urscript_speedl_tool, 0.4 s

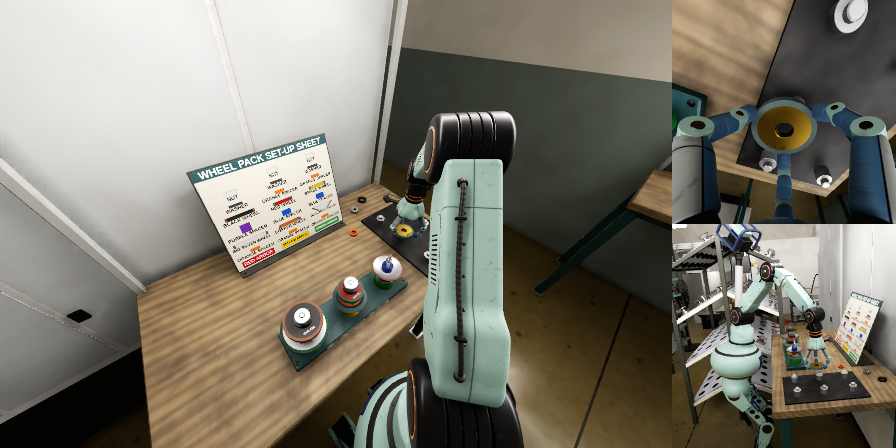R 258 606 597, 0 100 1, 87 0 50, 69, tips 0 -42 145, 37 21 146, -37 22 145. Base. Head -36 44. Camera 1536, 0 69 72, 100 0 0

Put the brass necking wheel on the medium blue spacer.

speedl(in_tool([-0.106, -0.175, -0.130, 0.00, 0.00, 0.00]), a=5)
rq_move(157)
set_thumb([0.000, 0.000, 0.000])
set_index([0.000, 0.000, 0.000])
set_middle([0.000, 0.000, 0.000])
set_base([0.000, 0.000, 0.000])
set_head([0.00, 0.00])
